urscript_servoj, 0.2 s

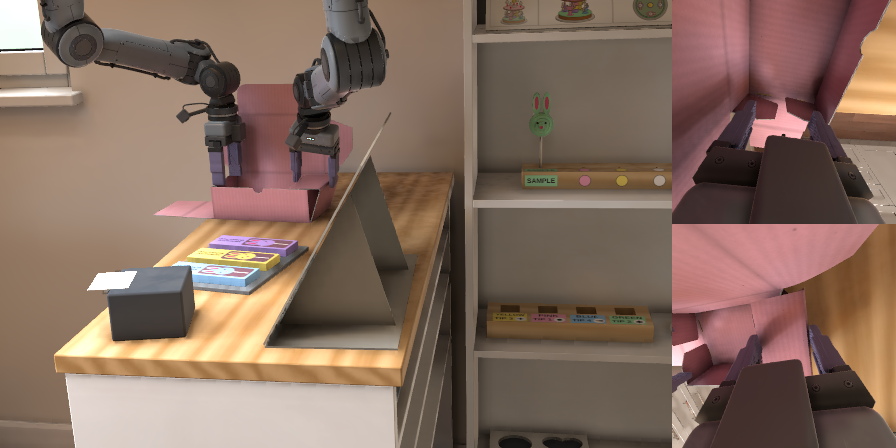R joints -5 9 -26 89 -8 -61 38, 411 -100 82, 30 12 -94, -2 -99 -13, 70. L joints 22 13 -42 69 -65 -63 7, 416 100 83, 0 0 -100, -100 6 0, 77. Torso joints 725. Base. Camera -1436 -648 534, 93 25 -28, 25 -97 -5
servoj([-0.0930, 0.1609, -0.4582, 1.5602, -0.1371, -1.0687, 0.6621]) # right
rq_move(66) # right
servoj([0.3903, 0.2295, -0.7276, 1.2069, -1.1408, -1.1065, 0.1181]) # left
rq_move(46) # left
set_torso([0.725])
set_base([0.000, 0.000, 0.0000])

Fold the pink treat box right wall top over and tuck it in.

servoj([-0.0912, 0.1631, -0.4620, 1.5562, -0.1320, -1.0689, 0.6619]) # right
servoj([0.3855, 0.2336, -0.7224, 1.2136, -1.1442, -1.1083, 0.1265]) # left
set_base([0.000, 0.000, 0.0006])
